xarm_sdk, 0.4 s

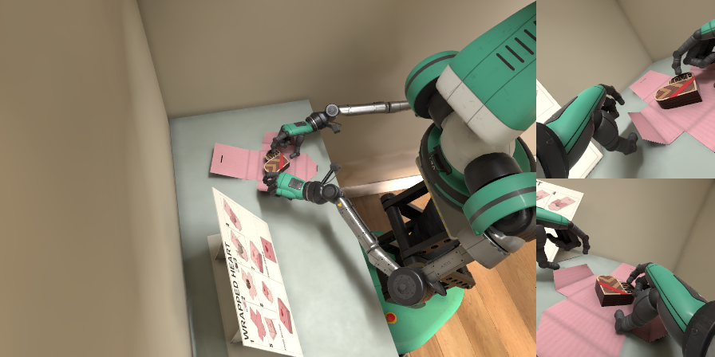R 448 -318 27, 52 43 -74, 84 -8 54, 39, tips 15 10 115, 15 85 118, 6 44 74, -10 40 66, -21 39 59. L 503 -165 53, 41 -32 -86, -73 44 -52, 41, tips 15 -8 116, 15 -85 118, 6 -44 75, -10 -40 66, -21 -39 59. Base. Camera 667 625 1263, -10 -56 -82, -99 17 0
right.set_servo_cartesian([448.0, -318.3, 27.2, 143.7, -23.9, 101.0])
right.set_gripper_position(344)
right.move_thumb(15.1, 10.4, 114.8)
right.move_index(15.4, 85.0, 117.6)
right.move_middle(5.9, 43.6, 73.9)
right.move_ring(-10.1, 40.1, 65.8)
right.move_little(-21.2, 39.2, 59.3)
left.set_servo_cartesian([502.6, -164.8, 53.2, -148.9, -2.9, -123.0])
left.set_gripper_position(367)
left.move_thumb(15.3, -8.2, 116.4)
left.move_index(15.4, -85.5, 118.1)
left.move_middle(5.8, -43.7, 74.7)
left.move_ring(-10.0, -40.1, 66.5)
left.move_little(-21.4, -38.7, 59.3)
base.move(0.0, 0.0, 0.0)

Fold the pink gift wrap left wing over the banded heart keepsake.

right.set_servo_cartesian([448.1, -318.6, 19.1, 143.4, -23.6, 101.3])
right.set_gripper_position(447)
right.move_thumb(8.5, -1.2, 114.3)
right.move_index(15.6, 85.3, 118.0)
right.move_middle(5.9, 43.6, 73.8)
right.move_ring(-10.2, 40.1, 65.7)
right.move_little(-21.5, 39.3, 58.4)
left.set_servo_cartesian([498.5, -159.3, 35.8, -143.3, -3.5, -123.9])
left.set_gripper_position(365)
left.move_thumb(14.6, -7.7, 117.4)
left.move_middle(5.8, -43.7, 74.1)
left.move_ring(-10.8, -40.2, 66.1)
left.move_little(-20.9, -38.7, 60.0)
base.move(0.1, -0.1, 0.0)
